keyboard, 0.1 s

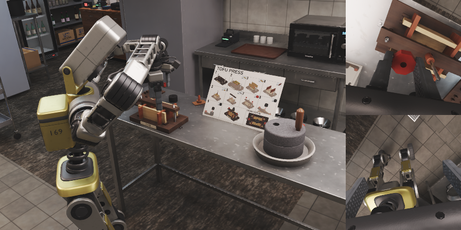R -93 501 1125, 0 100 0, 26 0 -97, 110. L -84 652 1674, 0 100 0, -89 0 46, 31. Base. Camera 1760, -3 45 89, 100 6 0

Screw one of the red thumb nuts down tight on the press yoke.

L> a15 w16 q3 x11
